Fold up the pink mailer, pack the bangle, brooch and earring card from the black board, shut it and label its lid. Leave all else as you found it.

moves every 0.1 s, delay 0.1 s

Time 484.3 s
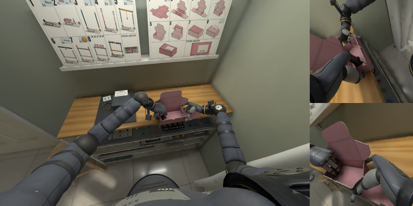C548 R542642353419553475471500596096t514481619i524604625m506606625r490540566l479539559e583625264 L505643342496600501402497479006t515462623i524442625m506440623r490457556l478458551e426607286 E491549

R499500494500506500500t501508505m500489500 Lt500497499i500502499
R499500493500507500500m500488500 Lt500501500i500499500m500499500
R499500494501507500500t501505502m500488500 Li500498500m500498500
R499500496501505500500t501508503i499495502m500501500 Lm500499500
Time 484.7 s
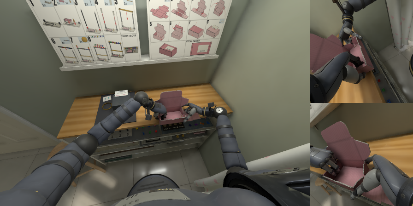C548 R542642351417553484480499598096t514485622i524605625m506595625r490540566l479539559e582627257 L505643342496600501402497479010t514465624i524441624m506439623r490457556l478458551e426607286 E491549

Rt501520505i499489503m500498500r500501498l500501498 Lm500502500
Rt502532506i499484504m500492500r500500497l501500497 Lm500503500
Rt502534505m500490500l501501497 Lm500503500
Rt503535506i499484503m500489500r500500497l501501497 Lt502496499
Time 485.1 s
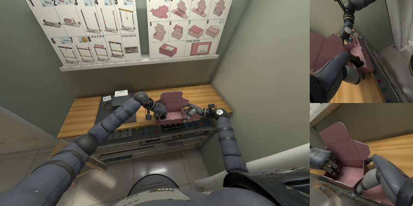C548 R542642350416553484481500598095t513488622i524601626m506594626r490540563l479539557e582628256 L505643342496600501402497479011t513466624i524440624m506441623r490457556l478458551e426607287 E491549

Rt503534505i499485502r500500497
Rm500489499l500500498 Lt503495498
Rm499488499r500500497l500500498 Lt503494498
R499501501500501500500i499490501m499487499l500500498 L500498500499501500500t503497498i500497500m500497500
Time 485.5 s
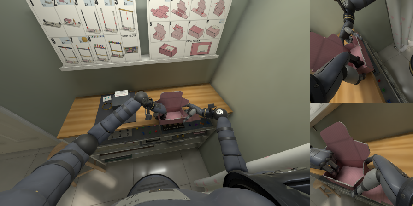C548 R542642350417553484481500598091t513490624i524596626m506595625r490540560l479540554e582628256 L505643342496600502402497479010t514466624i524440624m506442623r490457556l478458551e426607287 E491549

R499503501 L499488499498505499500t503511500i500487501m500487502r500501502l500501501
R500506501r500501498l500501498 L498477498499507498500t503516500i500486501m500484502r500502506l501502505
R500507500 L495471497501500495500t502518500r500501505l501501504
R500508500 L491472496501491492500t499509500i500495500r500501503l501501503
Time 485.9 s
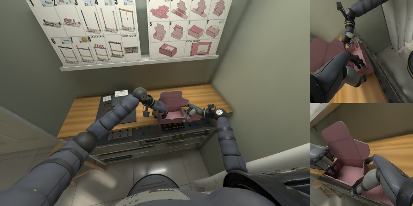C548 R541642351416552484481499598091t517491624i524597626m507596625r490541558l478541552e581628256 L504634342500600501401500484037t517479624i524427625m506427625r490459560l478460554e424605288 E491549

R500508500t497530503i499489502m499486500r500501499l500501499 L487480497501486491500t499503501r500502504l501502503
R500508500 L484488499502484492500t498499501l501502503
Rt495530503r500501499 L482493501502483493500
L480494501501483493500r500500502
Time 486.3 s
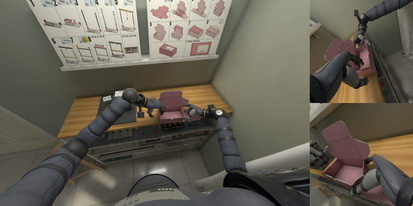C548 R542643351416552485481499598090t518491624i525598626m507596625r490542557l478542551e581628257 L498628341512599505409513462042t515482624i524425625m506425625r490461564l479462558e415610281 E491549

Rt494529503r499501499 L480496501501484493500l500499501
L481496501502484493500
L481496502502483493500r500499501l500499501
Rt492529503i499489502m499486500r500501500 L482496502501483494500
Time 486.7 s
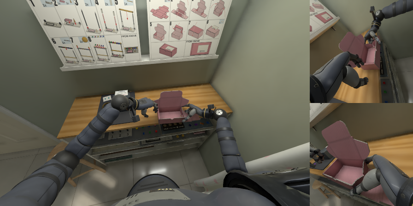C548 R542643351416552485481499598091t518491624i525598626m507596625r490542556l478542551e581628257 L489625341521597513425525438041t515481624i524425625m506425625r490460566l479461559e409614271 E491549

L485497504502484494500l500500501
L488498507503484494500
L492499510503484494500
L497500512504484494500
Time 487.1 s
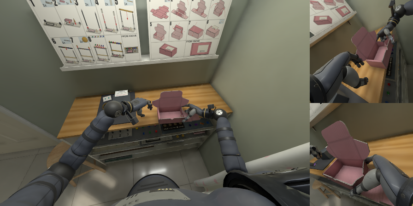C548 R542642351416552485481499598091t517491624i525598626m507596625r490543556l478542551e581628257 L484624344526594521442533425041t515481624i524425625m506425625r490460566l478461560e408619263 E491549

Rt491529503i499489502m499486500 L499501514505483495500
L501501515505483495500
L502501515505484495500
L505502515504485495500
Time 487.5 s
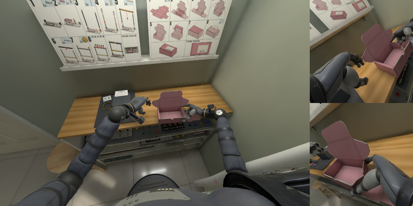C548 R542642351416552485482499598091t517490624i525598626m507595625r490543556l478542551e581628257 L485624351526589536468543416041t515481624i524425625m506425625r490460566l478461560e418625257 E491549

L515507515505489496500e521507498
Rt490529503 L523511512505495498500e509500506
L517507499e498498503
L513504483e497502492
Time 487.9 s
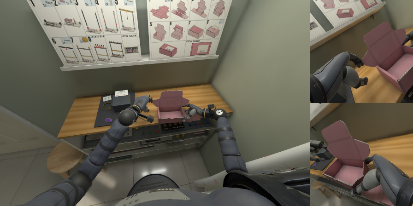C548 R543642351416553485482499598091t516490624i525597626m507595625r490543556l478542551e582628257 L490625354526586544477549416041t515481624i521426625m506425625r490460566l478461560e423627257 E491549

L515504477i502498501e502505487
L518503478e506506489
Rt490529503i500490502m500486501 L522503483i503496501e505503497
L522501488i503497500e504500504
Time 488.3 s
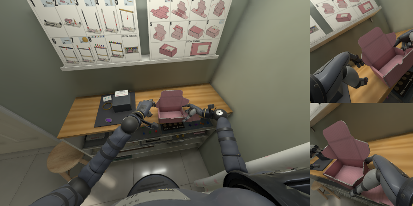C548 R542642351416552486483499599091t516490624i525598626m507595625r490543556l478542551e581628256 L497625344526586543477549416041t515481624i523425626m506425625r490460566l478461560e424629252 E491549

L523501494i503498500e510499507
Rt489528503m499486500 L524501501e517500508
L524501508e520500510
L521501511500500500500e518499511
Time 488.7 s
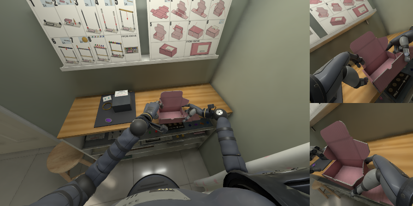C548 R542642351416552485482500598092t515490624i525598626m508595626r490543556l478542551e581628257 L506626344526587543476549416042t515481624i525425625m506425625r490460566l478461560e430628256 E491549

L512501508
L502501503
L489500496i499499500m501499500
L480500490
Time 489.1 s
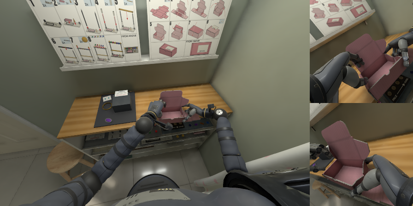C548 R542642351416552485482500598092t515490624i525598626m508595626r490543556l478542551e581628257 L506625344526586543476549416042t515481624i525424625m506425625r490460566l478461560e431628257 E491549

L478500489498499501500
L482500491495497501500i499499500e483497500
L493498489491495503500i499500500e493495510
R499508499 L503497484488493504500e512498512
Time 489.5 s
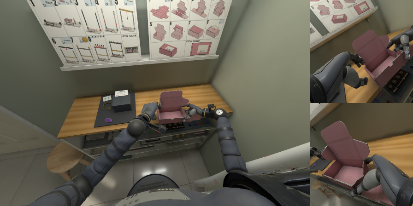C548 R542642351416553485482500598092t515490624i525598626m508595626r490543556l478542551e582628257 L500625339523590538479543412042t515481624i524424625m507425625r490460566l478461560e425628256 E491549

R499504499 L508496481487492505500i500501500e525501510
R499500499 L508496483487492505500e528500509
L505497490492495503500
Rt494527503
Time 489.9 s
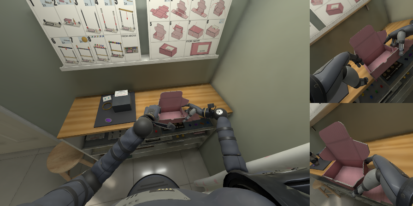C548 R541642351416553484481500598092t511490623i525597627m508595626r490543556l478542551e581628256 L502624332514596525487527405042t515481624i524425625m507425625r490460566l478461560e435628259 E491549

R500502500t496527503
hold
R499503500t499527504 L501501499499500500500t500504500i500496500m500496500
R492503497 L500500493494498502500t500513500i500488500m500487500
